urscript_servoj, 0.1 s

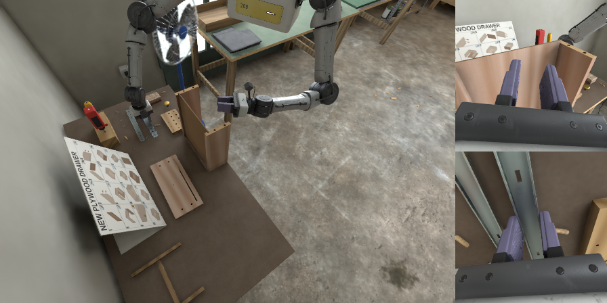R joints 65 38 -116 56 98 -44 -40, 547 -391 817, 1 2 -100, -86 51 1, 25. L joints 20 28 -42 105 108 -18 101, 506 29 1095, 47 -88 8, -86 -48 -16, 29. Torso joints 502. Base. Camera 1050 284 1700, -50 -19 -85, -43 90 5
servoj([1.1402, 0.6700, -2.0248, 0.9826, 1.7051, -0.7741, -0.7033]) # right
rq_move(188) # right
servoj([0.3517, 0.4964, -0.7243, 1.8336, 1.8785, -0.3177, 1.7550]) # left
rq_move(177) # left
set_torso([0.502])
set_base([0.000, 0.000, 0.0000])

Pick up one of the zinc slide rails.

servoj([1.1968, 0.7955, -2.0001, 1.2283, 1.6755, -0.7461, -0.7174]) # right
rq_move(255) # right
servoj([0.3496, 0.4742, -0.6857, 1.8208, 1.9032, -0.5379, 1.5155]) # left
rq_move(161) # left
set_base([0.000, 0.000, -0.0004])
